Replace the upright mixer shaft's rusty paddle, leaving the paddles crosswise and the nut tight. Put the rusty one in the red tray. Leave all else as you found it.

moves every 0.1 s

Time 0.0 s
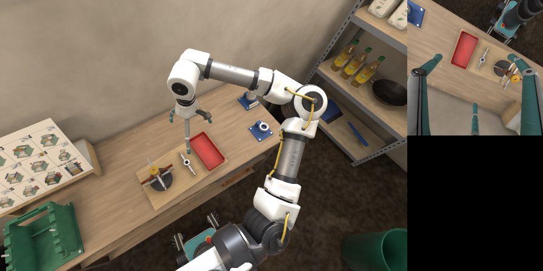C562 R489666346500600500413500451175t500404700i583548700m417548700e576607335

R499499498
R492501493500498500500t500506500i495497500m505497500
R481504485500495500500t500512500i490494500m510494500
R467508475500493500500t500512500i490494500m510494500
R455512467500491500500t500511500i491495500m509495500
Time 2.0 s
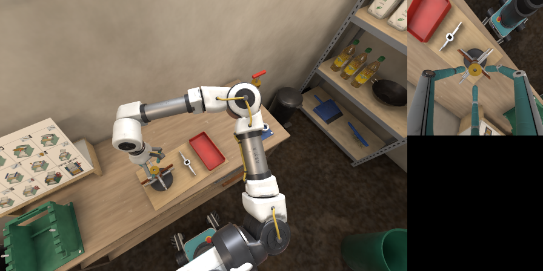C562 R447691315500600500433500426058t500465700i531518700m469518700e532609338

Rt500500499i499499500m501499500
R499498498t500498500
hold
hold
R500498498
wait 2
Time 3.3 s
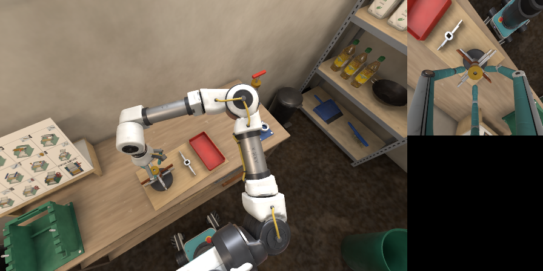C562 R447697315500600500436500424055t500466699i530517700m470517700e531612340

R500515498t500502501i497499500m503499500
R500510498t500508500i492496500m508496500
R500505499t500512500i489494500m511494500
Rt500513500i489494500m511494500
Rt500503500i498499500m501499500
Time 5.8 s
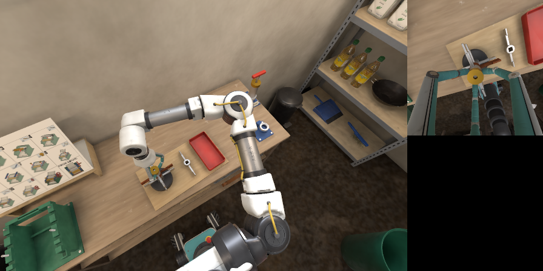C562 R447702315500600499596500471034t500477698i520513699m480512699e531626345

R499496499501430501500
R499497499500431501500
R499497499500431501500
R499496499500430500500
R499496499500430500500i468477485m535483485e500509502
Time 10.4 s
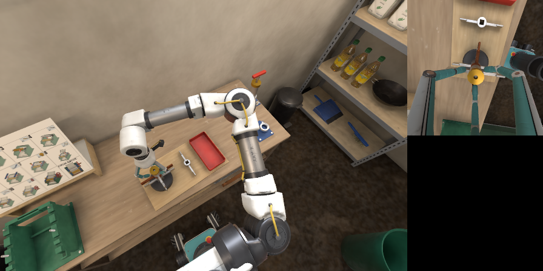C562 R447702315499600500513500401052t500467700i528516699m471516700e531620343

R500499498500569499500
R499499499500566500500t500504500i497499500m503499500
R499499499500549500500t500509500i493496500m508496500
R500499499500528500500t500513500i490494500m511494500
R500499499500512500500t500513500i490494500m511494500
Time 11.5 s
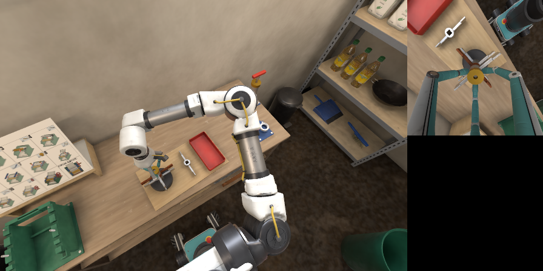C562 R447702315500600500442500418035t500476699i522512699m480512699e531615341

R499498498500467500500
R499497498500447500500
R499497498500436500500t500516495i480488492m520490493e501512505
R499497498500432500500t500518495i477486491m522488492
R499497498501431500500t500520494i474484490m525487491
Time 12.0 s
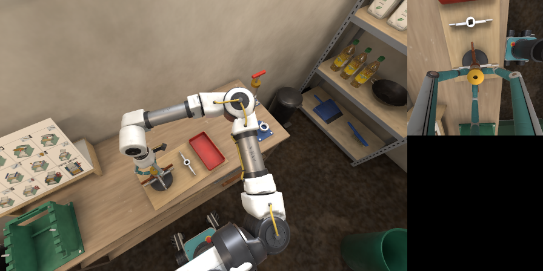C562 R447702315500600499507499400035t500477699i521513699m479511699e531620343

R500497498501430501500
R500496499500430500500
R500496499500430500500
R500496499500430500500
R500496499500430500500e502509503
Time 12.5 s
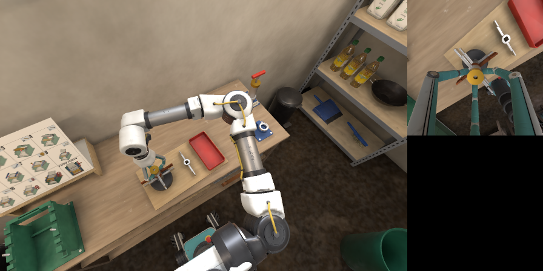C562 R447703316500600499588500453035t500477699i521513699m479512699e530626345

R500497499500431501500t500519494i476483490m526487490
R499497499500431501500
R500496499500430501500
R499496499501430500500m527488490
R499497499501430500500
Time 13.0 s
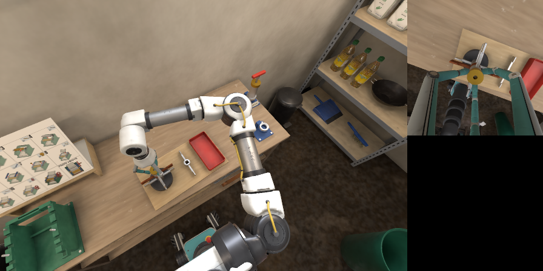C562 R447702315500600499587500550035t500477699i521513699m479511699e530630346

R499497499500430500500e500508502
R499496499500430500500
R499496500500431501500
R499497499500431501500
R499497499500430501500
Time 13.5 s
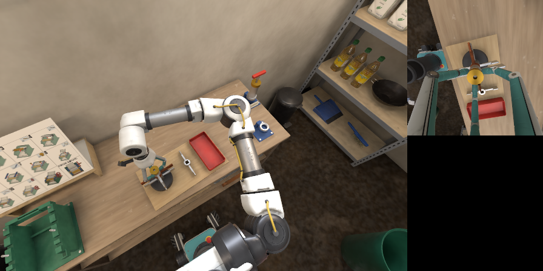C562 R448702315500600500505500600035t500477699i521513699m479512699e530634346

R499497499500430500500e500507501
R498496499500430500500
R498496499500430500500m527489490
R498497499500430500500
R498497499500430500500
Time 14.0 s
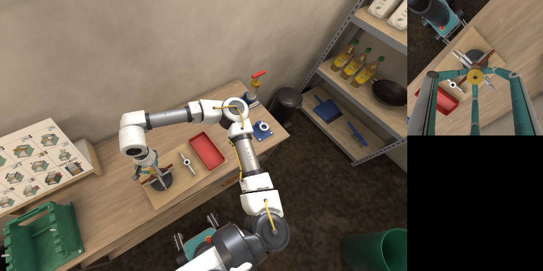C562 R447702315500600500418500557035t500476699i521512699m480512699e529637347

R498497498500443500500
R498496498500464500500
hold
hold
R499497498
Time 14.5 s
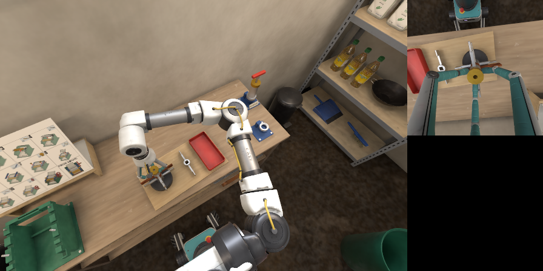C562 R447702315500600500400500509035t500476699i522512699m480512699e529639347

hold
Rt500515496i480488493m519491493
Rt500505499i493496498m506497498
R499499498500505500500t500499500i501500500m499500500e502497500
R499499498500524500500t500499500i501501500m499501500e502495500
R499499498500544500500t500499500i501501500m499501500
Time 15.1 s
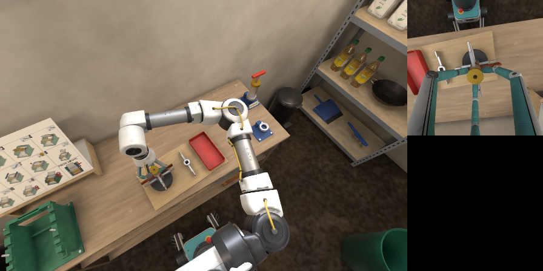C562 R447702315500600500401500516039t500474699i524512699m479513699e529638347

R499499498500560500500t500498500i502502500m498501500
R500500499500566500500t500495500i504503500m494503500
R500500498500568500500t500494500i504503500m493503500
R500499498500569500500t500497500m496502500e503492499
R500499498500569500500t500499500
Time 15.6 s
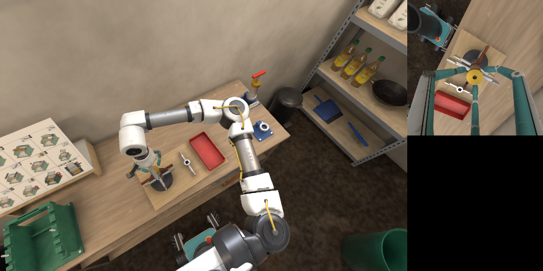C562 R447702315500600500444500583051t500468699i528515699m472516699e530636346

R500499499500569500500
R500499499500569499500
R499499499500569500500
R499499499500569500500e503491499
R500499498501569500500
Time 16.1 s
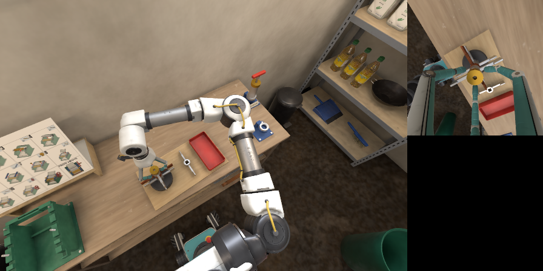C562 R447702315500600500549501587052t500467699i528516699m472517699e530632346

R500498499500569500500
R500499499500569500500
R499499499500569500500
R500499499500569499500e502490498
R499499498500569499500
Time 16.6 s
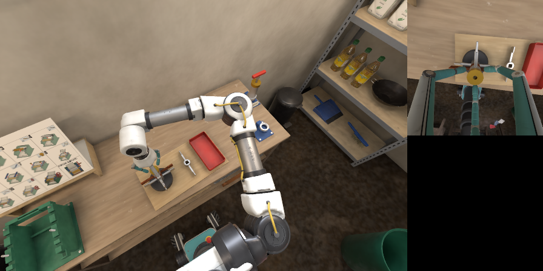C562 R447702315500600500600500506052t500467699i528516699m472517699e531628345

R499498498500569500500
R500499498500569500500
R500499499501569500500e502488497
R500499499500569500500
R499499498500569500500
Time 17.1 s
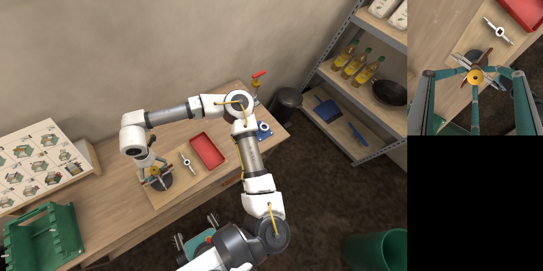C562 R447702315500600500559500419052t500467699i528516699m472517699e531623344

R499499498500569500500e502486496
R500499499500569499500
R500499499500569500500
R500499499500566500500t500502500i497499500m502499500
R500499499500548500500t500508500i493496500m507496500
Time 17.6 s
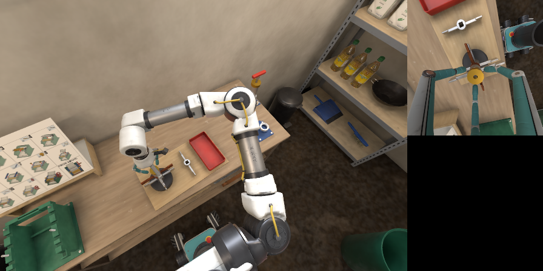C562 R447701315500600500465500406051t500468699i528516699m472516699e531617342

R500499499500528500500t500512500i489494500m510494500
R499499499500512500500t500512500i490494500m510494500
Rt500501500i498499499m500499500
Rt500508497i487494495m509494496
Rt500516494i477488491m519488492
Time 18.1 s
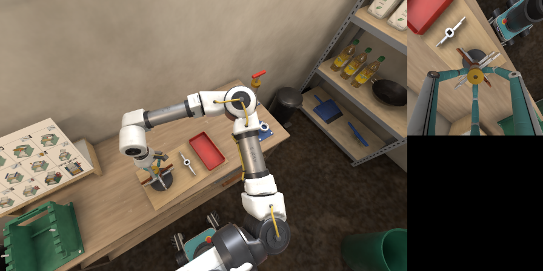C562 R447701315500600500443500418038t500475700i523512700m479513700e531616341

Rt500521493i472485489m525485490
Rm524486491
R499498498500488500500t500513496i480490493m516490494
R499498498500467500500t500514496i479489493m517490494
R499497498500447500500t500516495i477487492m520489493e501510504
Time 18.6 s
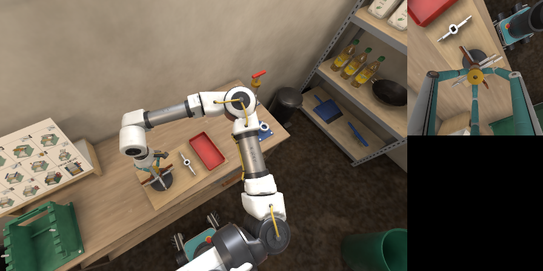C562 R447702315500600500454500411035t500476699i521513699m479512699e531617342

R499497499500436500500t500519494i475485490m523488491
R499497498500432500500t500520494i473484490m525487491
R499497498500431500500t500519494
R500497498501430500500
R500496498501430500500e502512504
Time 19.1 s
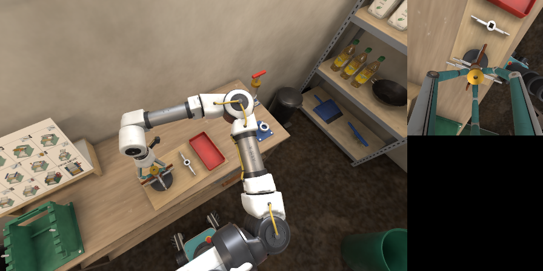C562 R447702315500600500555500416035t500477699i521513699m479512699e531622343

R500496498500430500500e502512504
R500496499500430500500e501510503
R500497499500430500500
R500497499500430501500
R500497499500431501500i475483490m527487490
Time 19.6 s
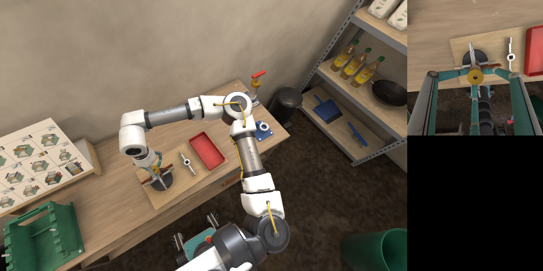C562 R447702315500600500600500502035t500477699i521513699m479512699e531628345

R500497499500431500500
R499497499500430500500e500508502
R499497499500430500500
R499497499500430501500
R499497499500431501500m527488490
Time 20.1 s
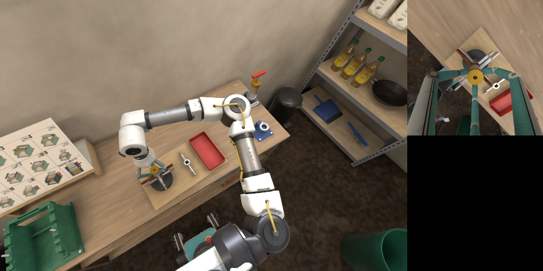C562 R447702315500600499552500586035t500477699i521512699m479512699e530632346

R499497499500431501500
R499497499500430500500
R499497499500430500500e499507501
R499497499500430500500
R499497499500430500500
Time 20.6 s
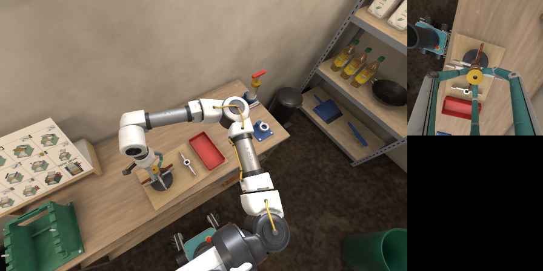C562 R447701315500600500455500589035t500476699i521512699m479512699e530635347

R499497499500430500500
R499497499500430500500i475484490m527489490
R499497499500430500500e501505501
R499497498500443500500
R499497498500464500500
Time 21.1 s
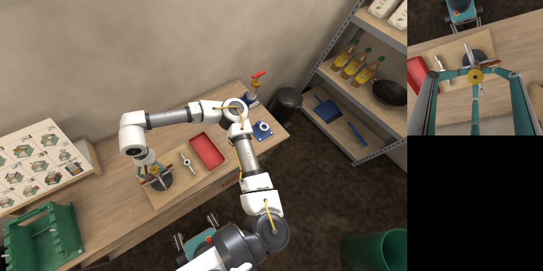C562 R447701315500600500401500517035t500476699i522511699m480512699e529638347

hold
hold
hold
hold
R499498498t500515496i480489493m519491494
R499499498500505500500t500505499i493496498m507497498
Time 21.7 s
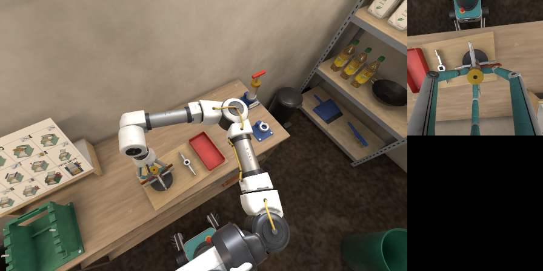C562 R447701315500600500400500509035t500476699i522511699m480512699e529638347

R499499498500523500500t500499500i501500500m499500500
R499499498500544500500t500499500i501501500m499501500
R499499498500560500500t500499500i501502500m499501500
R499499499500566500500t500499500i502502500m498500500
R500499499500568500500t500495500i505503500m495502500e504494500
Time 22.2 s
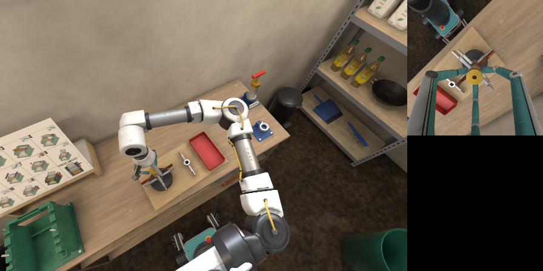C562 R447701315500600500429500570042t500472699i525513700m477514699e529637347

R500500499500569500500t500494500i504503500m494502500
R500499499500569500500
R500499499500569500500t500499500e503491499
R500499499500569499500i500501500
R500499499500569499500
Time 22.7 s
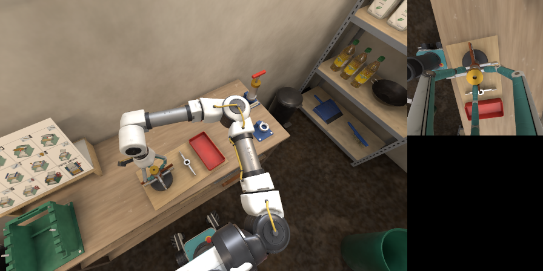C562 R447701315500600500511500599052t500467699i528516700m472517699e530634346

R500499498500569500500
R500499498501569500500
R500499498501569500500
R499499499500569500500e502490498
R499499499500569500500
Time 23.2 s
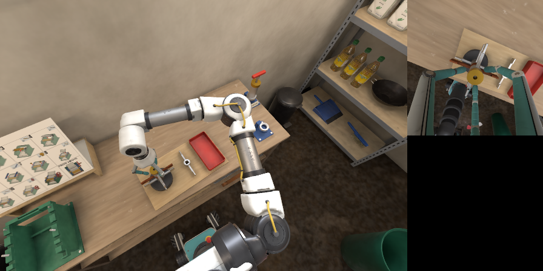C562 R447702315500600500593500536052t500467699i528516700m472517699e530631346

R499499499500569500500
R500499498500569500500
R500499499500569500500
R500499499500569500500e502487497
R500499499500569500500
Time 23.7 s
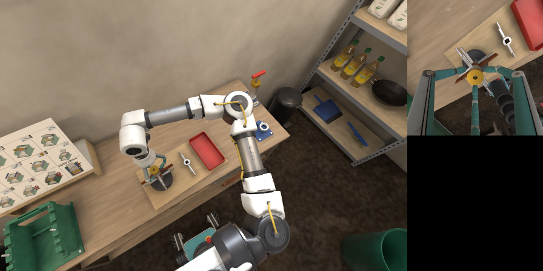C562 R447702316500600500586500449052t500467699i528516700m472517699e531626345

R499498498500569500500
R500499498500569499500
R500499498500569499500
R500499499500569499500
R499499499500569500500
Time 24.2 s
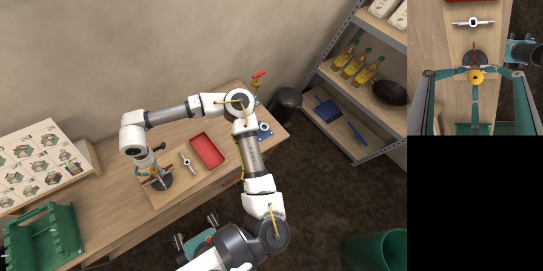C562 R447701315500600500504500400052t500467699i528516700m472517699e531620343

R499499499500566500500t500502500i497498500m502499500e501486495
R500499499500548500500t500508500i493496500m507496500
R500498499500528500500t500512500i489494500m510494500
R500499499500512500500t500512500i489494500m510494500
Rt500501500i498499499m500499500
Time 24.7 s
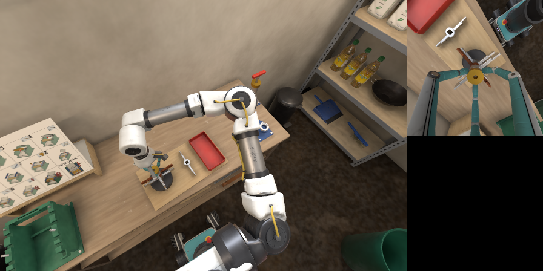C562 R447701315500600500443500418037t500476700i522513701m479513700e531616341

Rt500507497i488493495m509494496
Rt500515494i478488491m519488492
Rt500521493i472484489m525485490
hold
R499498498501488500500t500513496i480489493m516490494
R499498498501467500500
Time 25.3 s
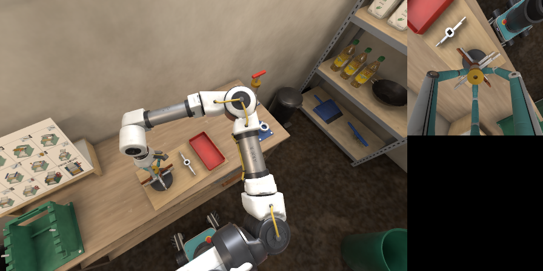C562 R447701315500600500443500418035t500477699i521512699m480512699e531616341

R499498498500447500500
R499498499500436500500t500515496i480488493m518491494
R499497499500432500500t500517495i477486492m521489493
R499497499500431500500t500515496i480487493m519491494e500512504
R499497498500430500500t500513496i481488493m518491494
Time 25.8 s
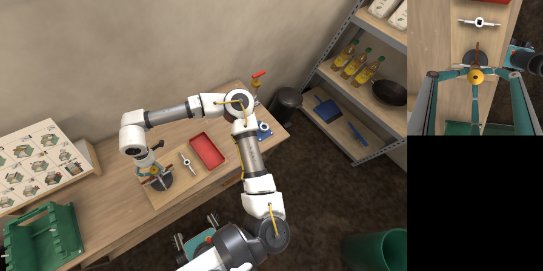C562 R447701315500600499528500404035t500477699i521513699m479512699e531622343

R500497498500430500500t500514496i480487493m519490494
R500497498501430501500t500516495i477485491m522488492
R500497499500431501500t500518495i475484490m524487491
R500497499500431500500t500519494i473483489m526487490
R500497499500431500500
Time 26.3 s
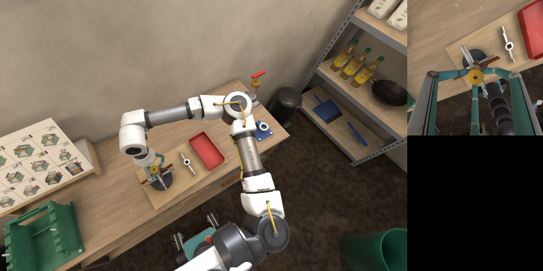C562 R447702316500600500593500463035t500477699i521513699m479512699e530628345

R499497499500430500500i474483489e499508502
R499497499500430501500
R500497499500430501500
R500497499500430501500
R499497499500430500500
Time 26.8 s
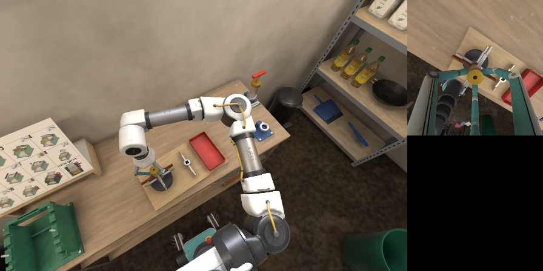C562 R447701315500600499575500566035t500477699i521513699m479512699e530631346

R499497499501431500500
R499497499500431500500e499507501
R499497499500431501500
R499497499500430501500
R499497499500430501500
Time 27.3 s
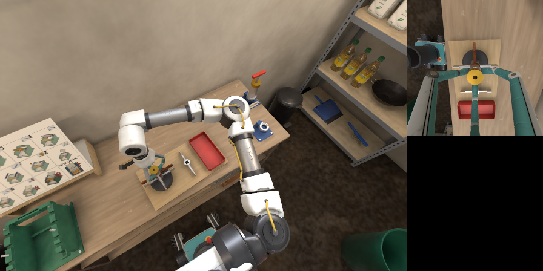C562 R447701315500600500494500600035t500476699i520512699m479512699e530635346

R499497499500430500500
R499497499500430500500i475483490m527489490e501505501
R499497499500430500500
R499497498500430500500
R499497498500443500500
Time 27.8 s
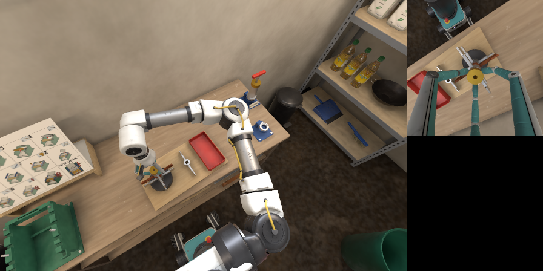C562 R447701315500600500408500539035t500476699i522511699m480512699e529638347

R499497498500464500500
hold
R499497498
Ri473485489m525487490
hold
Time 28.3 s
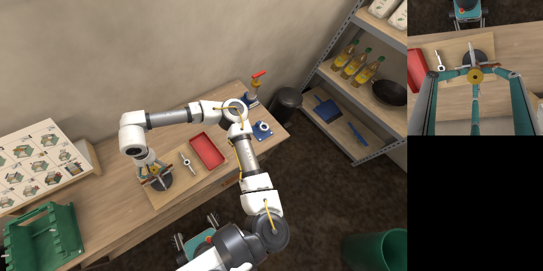C562 R447701315500600500400500509035t500476699i522511699m480512699e529639347

Rt500515496i480489493m519490494
R499498498t500505499i493496498m507497498
R499499498500505500500t500499500i501500500m500501500
R499499498500523500500t500499500m499501500
R499499498500543500500t500499500i501501500m499501500
R500500499500558500500t500499500i502502500m498501500
R500500499500564500500t500495500i505504500m495503500e504494500
